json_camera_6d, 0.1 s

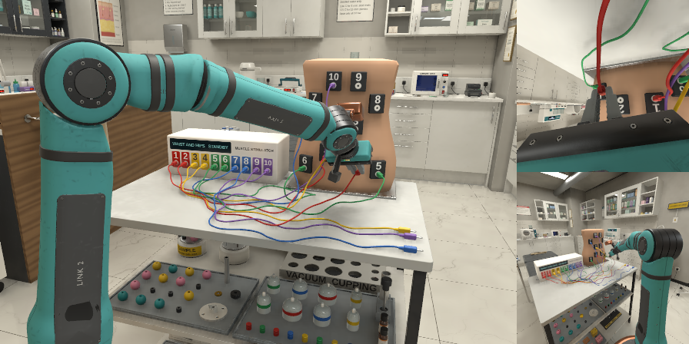R 276 -7 1088, 44 42 79, -88 3 47, 12. Camera 411, 0 -96 -27
{"arm": {"position": [0.276, -0.007, 1.088], "rotation": [-0.178, 0.906, -0.385, -0.881, 0.027, 0.472], "gripper": 0.012}}

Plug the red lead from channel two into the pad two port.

{"arm": {"position": [0.272, -0.017, 1.121], "rotation": [-0.066, 0.912, -0.404, -0.942, 0.076, 0.325], "gripper": 0.000}}
